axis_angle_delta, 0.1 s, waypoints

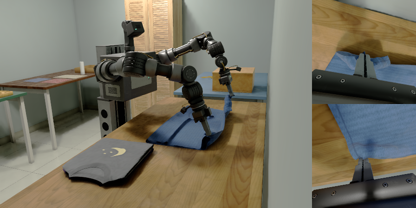R 685 -240 76, 36 7 -93, -19 98 0, 1. L 634 240 153, 32 7 -95, 18 -98 -1, 3. Base. Camera 1123 -1311 527, -54 80 -26, 83 55 -4

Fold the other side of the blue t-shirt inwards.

right position: -1.1 -0.3 1.1; rotation: -0.05 1.00 0.00 0.8; gripper: 0.0
left position: -2.4 -0.6 2.3; rotation: 0.01 -1.00 0.03 2.7; gripper: 0.0
base: 0.0 0.0 0.0
